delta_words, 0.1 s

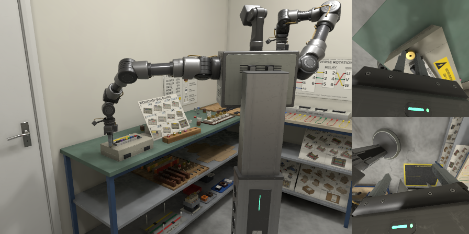R 658 103 1726, 0 100 0, 44 0 90, 110. L -388 547 1486, 1 100 0, -4 0 100, 23. Base. Camera 635, 0 25 97, 100 1 0

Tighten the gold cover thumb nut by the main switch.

R left 1 away 1 L left 1 away 1 cw 29 close 23
